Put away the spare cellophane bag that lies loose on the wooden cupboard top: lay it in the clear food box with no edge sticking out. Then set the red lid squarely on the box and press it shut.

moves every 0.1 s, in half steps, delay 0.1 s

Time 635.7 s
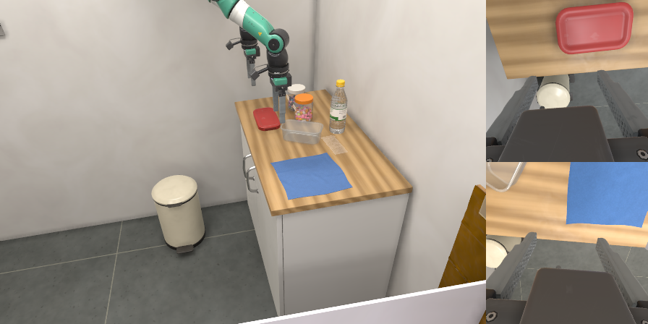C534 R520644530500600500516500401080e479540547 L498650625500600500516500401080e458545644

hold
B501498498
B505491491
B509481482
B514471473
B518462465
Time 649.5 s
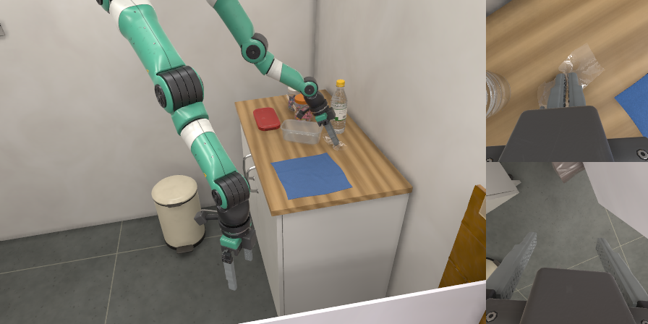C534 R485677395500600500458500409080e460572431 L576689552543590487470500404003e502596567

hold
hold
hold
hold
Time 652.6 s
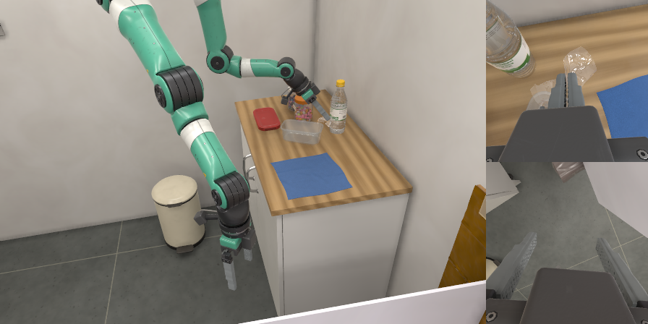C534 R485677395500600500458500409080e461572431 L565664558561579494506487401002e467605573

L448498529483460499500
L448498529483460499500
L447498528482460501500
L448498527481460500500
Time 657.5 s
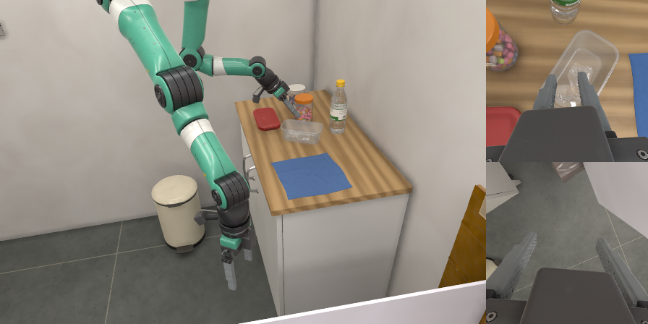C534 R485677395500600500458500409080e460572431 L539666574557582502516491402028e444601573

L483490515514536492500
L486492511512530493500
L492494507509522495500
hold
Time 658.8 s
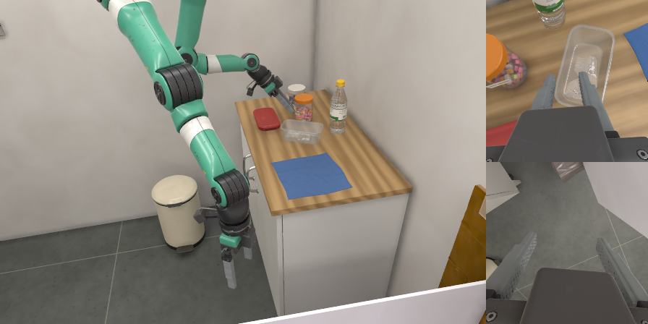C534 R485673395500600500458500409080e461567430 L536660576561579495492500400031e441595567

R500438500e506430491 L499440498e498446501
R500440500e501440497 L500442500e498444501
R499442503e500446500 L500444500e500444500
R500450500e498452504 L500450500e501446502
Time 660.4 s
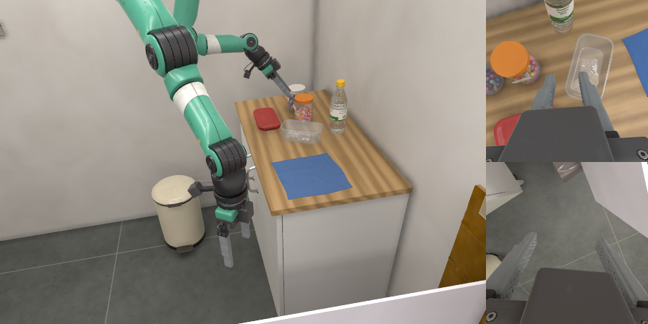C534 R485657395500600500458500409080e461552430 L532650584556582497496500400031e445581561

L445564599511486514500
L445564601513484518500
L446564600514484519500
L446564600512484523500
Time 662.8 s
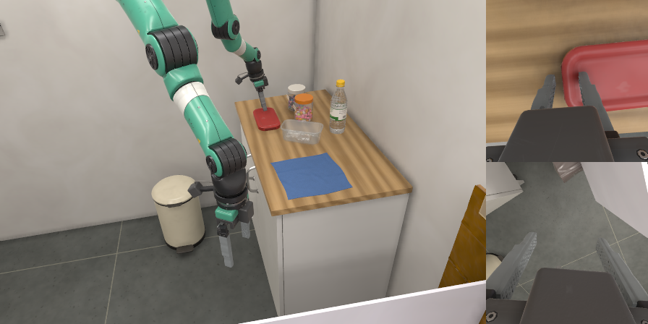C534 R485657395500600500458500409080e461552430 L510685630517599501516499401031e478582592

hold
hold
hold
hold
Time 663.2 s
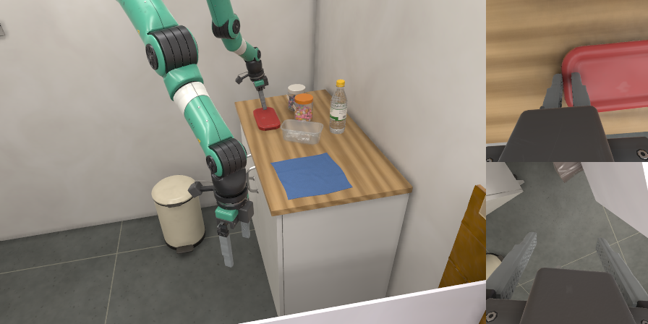C534 R485657395500600500458500409080e461552430 L510685630517599501516499401011e478582592

hold
R499494498e498500504 L498498497e502494503
R499482498e498486504 L498486497e502480503
R500464500e498466501 L499466498e502462503
R499450503e505440492 L501448502e499452498
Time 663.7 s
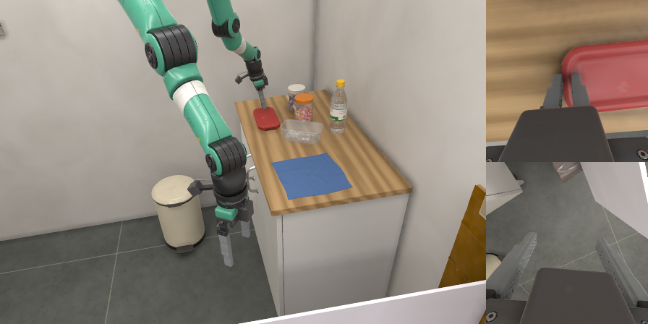C534 R485654394500600500458500409080e460550431 L510683630517599501516499401011e478579592

R501442502e506430491 L500442500e498448497
R500448500e498448501 L499448498e501446502
R500462500e495472508 L500462500e503456505
hold
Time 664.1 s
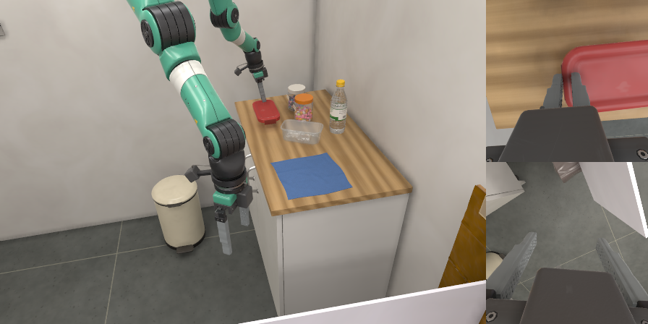C534 R485645395500600500458500409080e461540430 L510674630517599502516499401011e478570592

hold
hold
L500500500
hold
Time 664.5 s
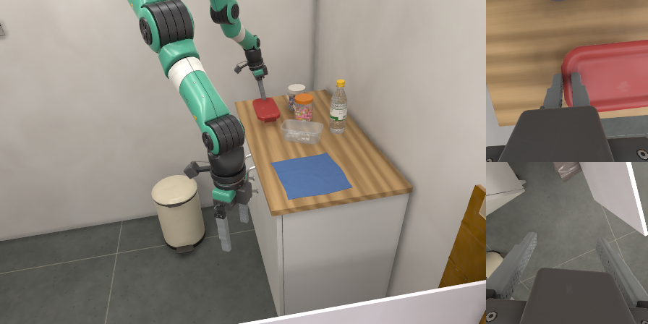C534 R485644395500600500458500409080e460540431 L510673630517599501516499401011e478569592

hold
L504492484499490498500
L507486470499482498500
L509480457501476495500
L508478460502476492500
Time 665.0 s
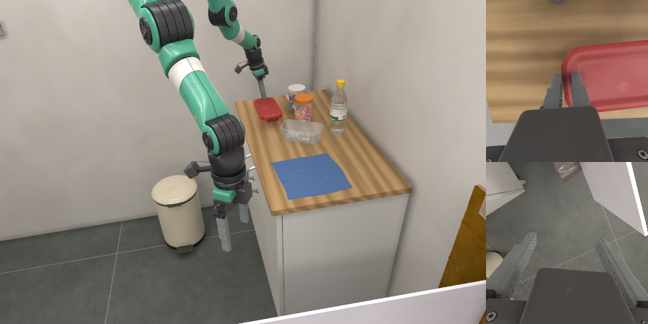C534 R485644395500600500458500409080e460540431 L511671626518598503524499403011e475571585

L508476460503476489500
L510478459503474489500
L512484446499468491500
L515490432496462493500
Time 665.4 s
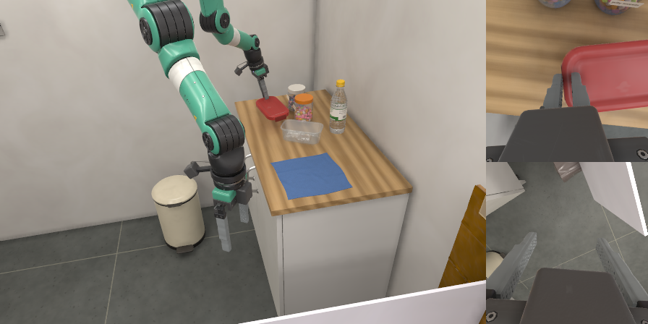C534 R485644395500600500458500409080e460540431 L513667619523597508540498408011e468572574

L520498420493456497500
L522504417492454498500
L524506413493454497500
L523506411496454493500
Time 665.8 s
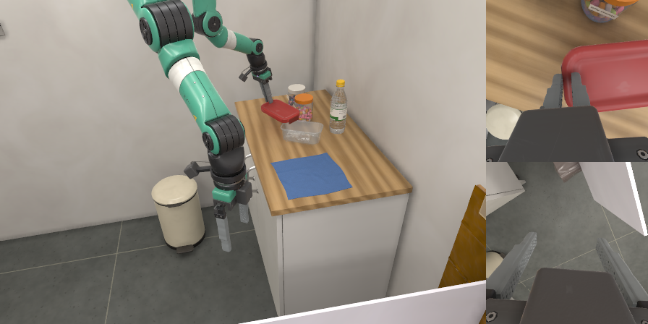C534 R485644395500600500458500409080e460540431 L516667604521597511563495422011e462572569

L524506408498452492500
L526506407498452492500
L529506405496452493500
L530506407496456493500
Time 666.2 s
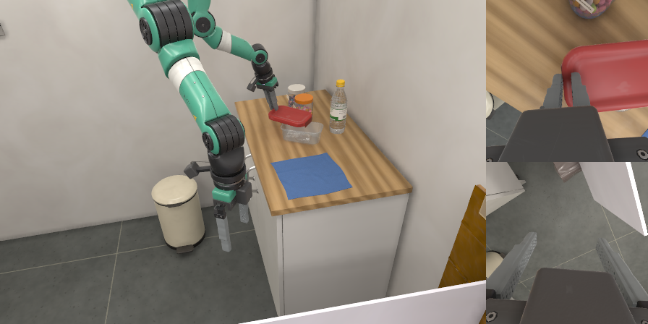C534 R485644395500600500458500409080e460540431 L520668588521596517582492443011e459572572

L527506421496462493500
L521504438497470495500
L510502463498482497500
L506500482
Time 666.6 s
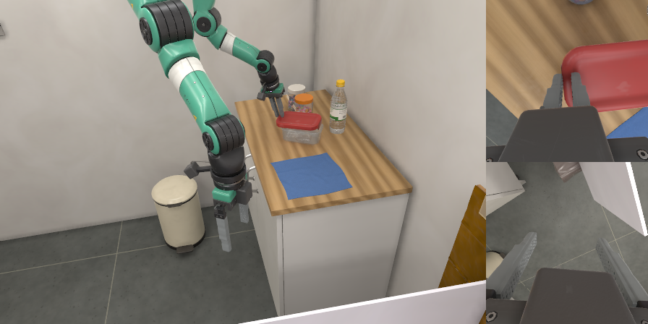C534 R485644395500600500458500409080e460540431 L525669576521596520591488460011e464572574

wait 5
L501500502
hold
hold
hold
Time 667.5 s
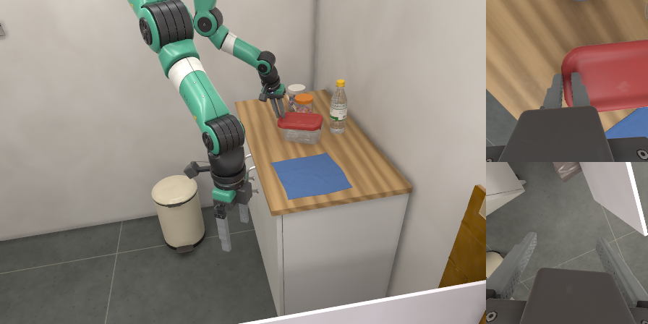C534 R485644395500600500458500409080e460540431 L525669576521596519591488461011e465572574

L500506500
L502514499
L503518501499498503500
L504518500
L508512498
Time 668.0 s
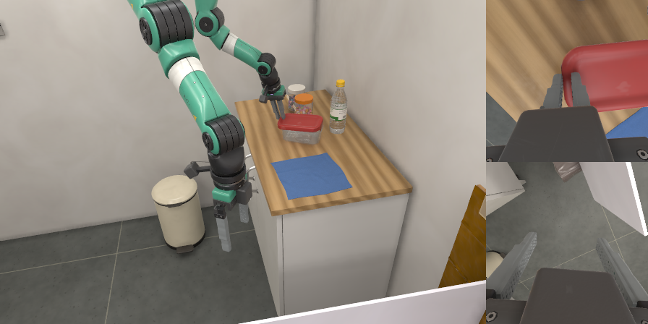C534 R485644395500600500458500409080e460540431 L525671576521596519591488461011e468572573

L513506494
L513502494
hold
L502498499503500505500
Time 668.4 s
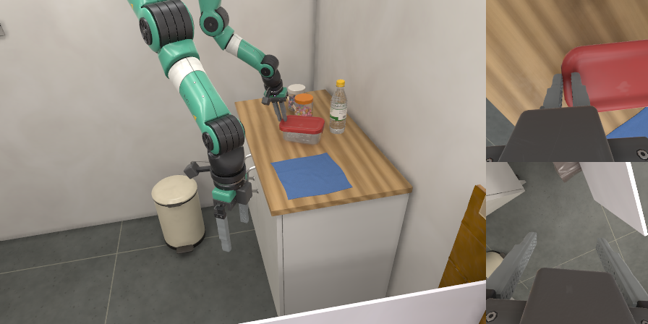C534 R485644395500600500458500409080e460540431 L527673575520596519592489462011e471572572

L500496500503500510500
L503496505503500510500
L506496513
hold
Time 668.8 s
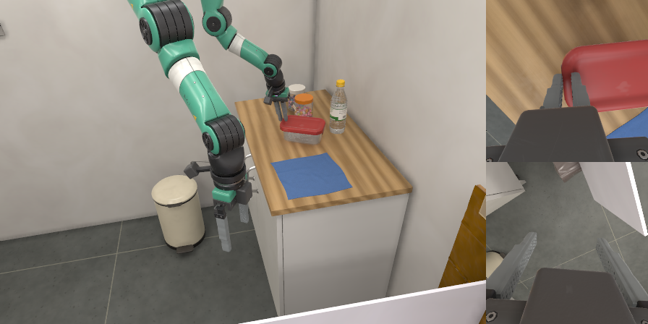C534 R485644395500600500458500409080e460540431 L527672576516596521592493461011e473572572

L502500508
L501504502497500502500
L501510502492500502500
L501512502487500506500
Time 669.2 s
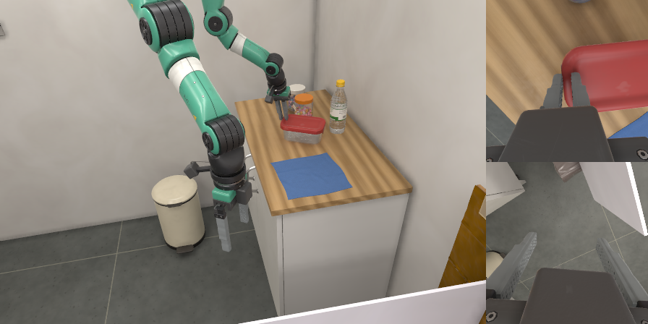C534 R485644395500600500458500409080e460540431 L528672577515597520592494462011e474572572

L501512502487500506500
hold
hold
hold
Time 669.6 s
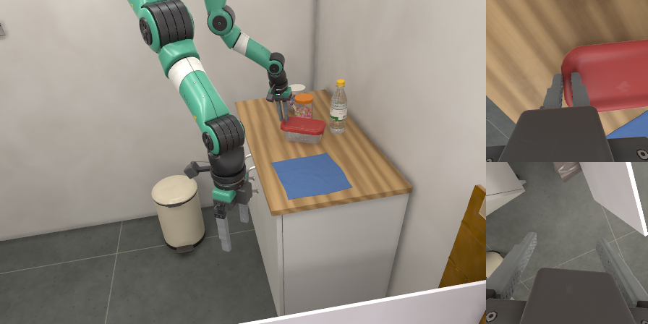C534 R485644395500600500458500409080e460540431 L528674577512598514592494462011e476572572

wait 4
L500498500500500500511
hold
hold
L500500500
hold
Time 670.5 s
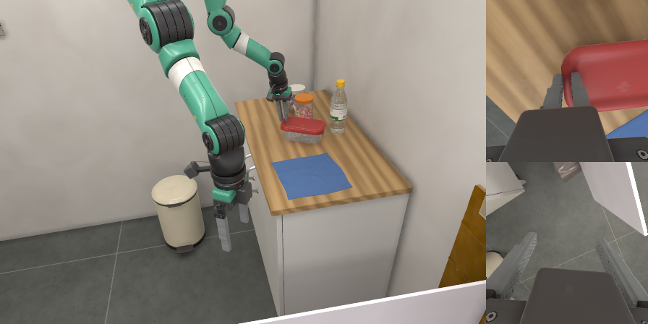C534 R485644395500600500458500409080e460540431 L528674577512598514592494462011e476572572

hold
hold
hold
L500498500
L503486498500506496500
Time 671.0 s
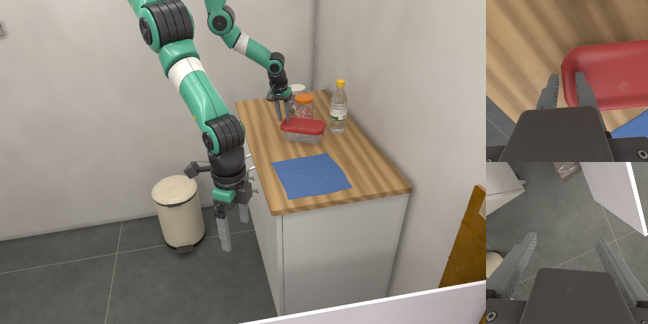C534 R485644395500600500458500409080e460540431 L528674577512598514592494462022e476572572

L507476496500512493497
L513478494503524493500
L518488491507534496496
L524496490508542498500
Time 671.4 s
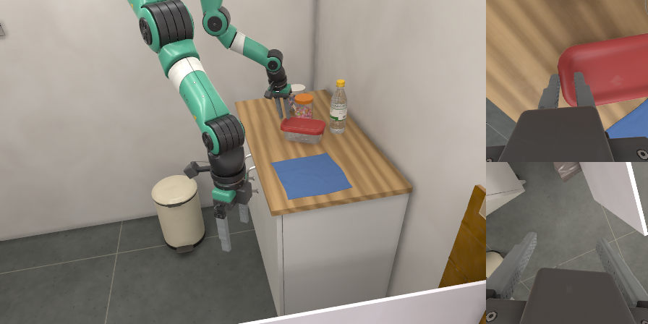C534 R485644395500600500458500409080e460540431 L530670576517598513587492451016e472572573

L526500489509544495500
L526500489509544495500
L526500489508544493495
L525500487508546493500
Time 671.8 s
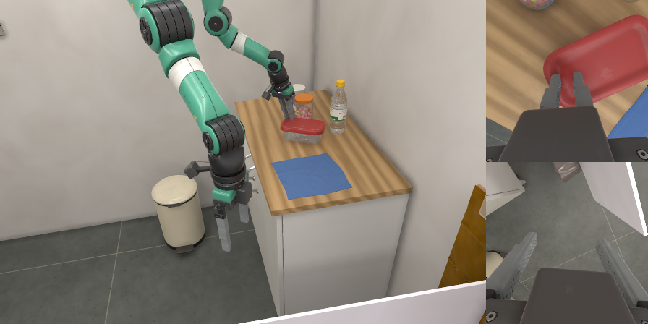C534 R485644395500600500458500409080e460540431 L534670574524596513570492429011e473572572

L523500488506546491500
L525500487506546491500
L525500487506544491497
L525500487508544493500
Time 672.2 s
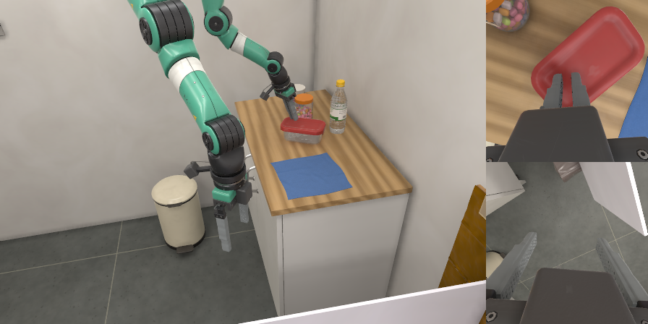C534 R485644395500600500458500409080e460540431 L539670572531594509547493412006e474572572

L525500487508544493500
L523500488508544493500
L525500487506544491494
L523500488509544492500
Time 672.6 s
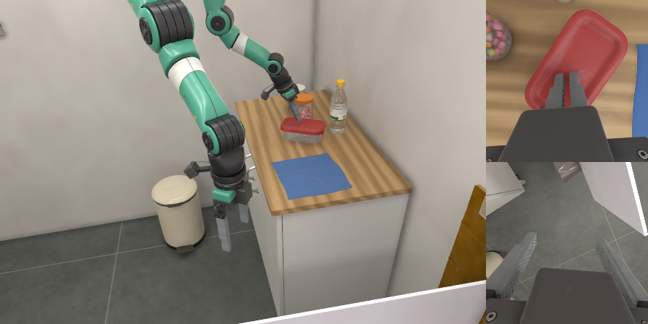C534 R485644395500600500458500409080e460540431 L543670570537593504522496403000e475572572

L522500487508542493500
L519500489506536494500
L514500492504528495500
L509500495
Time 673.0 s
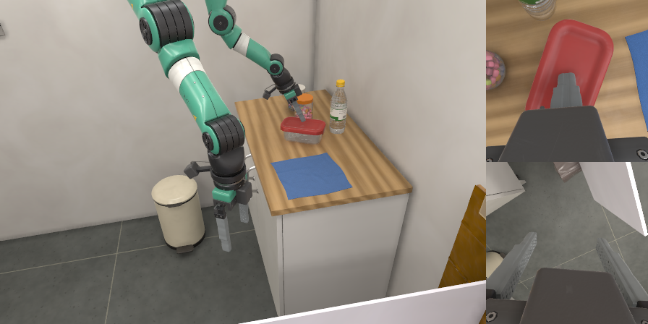C534 R485644395500600500458500409080e460540431 L546671568541591499499499400000e477572572

hold
L502500499500502500500
hold
hold
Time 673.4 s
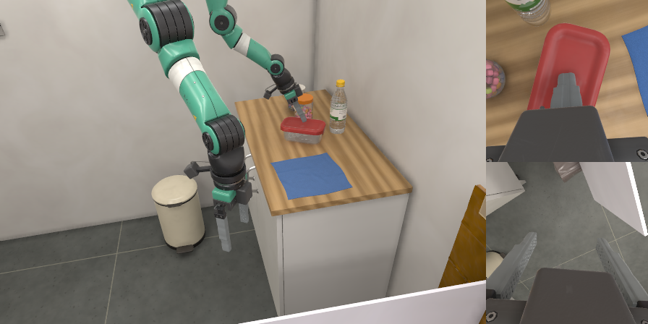C534 R485644395500600500458500409080e460540431 L547671568542591498496500400000e478571572

hold
L500510500
L500520500
L501526502
L500522500
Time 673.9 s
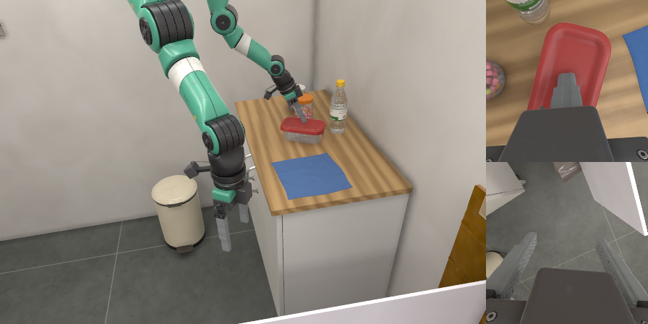C534 R485644395500600500458500409080e460540431 L547673568542591498496500400000e481571572

L500518500
L497518499500500500500
L497518499
L502500499500500500510
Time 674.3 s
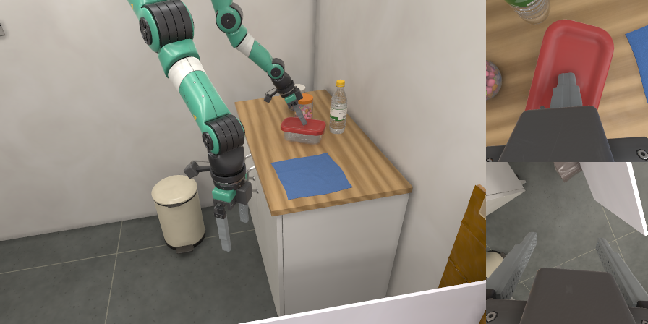C534 R484644395500600500458500409080e460540431 L547674568542591498496500400000e483570572

L501500497500500500505
hold
R500498500
hold
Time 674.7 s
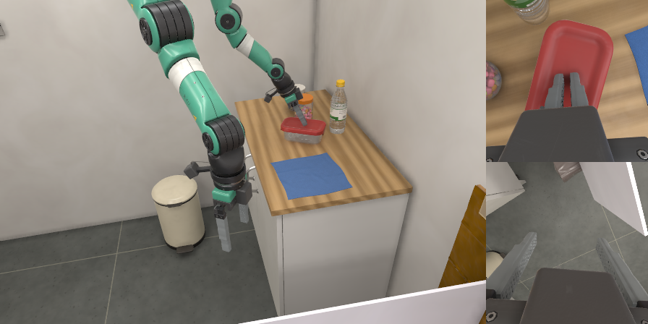C534 R485644395500600500458500409080e460540431 L548674568542591498496500400001e483571572

hold
hold
L487484501500500500515
L473464502501502502540
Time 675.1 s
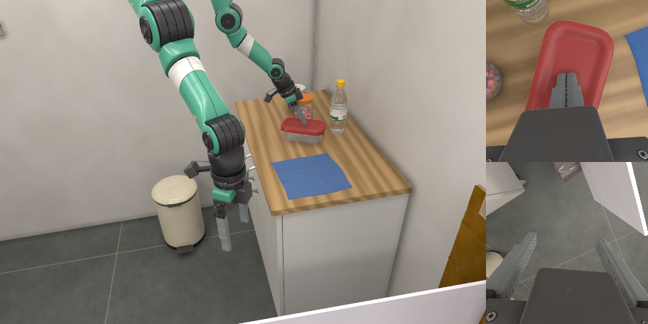C534 R485644395500600500458500409080e461540431 L548674568543590498496500400000e482571572

L451440504501502502536
L441428503499502503540
L432424504499502503534
L432430504499504503531
